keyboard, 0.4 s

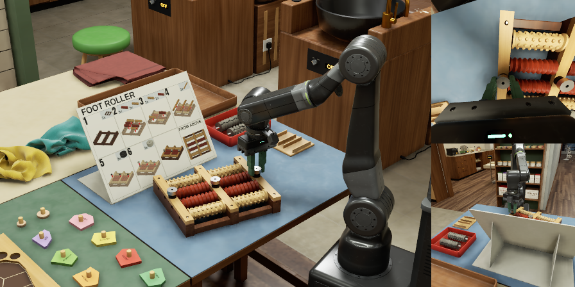R 117 1089 1807, 0 100 0, -84 0 -55, 27. Base. Camera 1168, 0 48 88, 100 1 0

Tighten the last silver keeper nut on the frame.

> w1 e48 x10
